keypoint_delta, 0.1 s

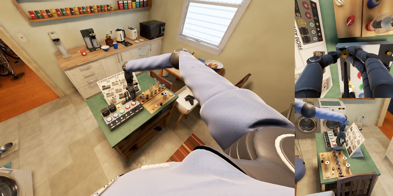R -160 809 722, 0 100 0, 56 0 -83, 11, tips 0 -17 176, 15 17 177, -15 16 177. Base. Head -17 49. Camera 1737, 1 76 65, 100 -1 0

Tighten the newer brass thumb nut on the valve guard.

R500500499516499497486499509t500513494i500491497m500491496 B500500500
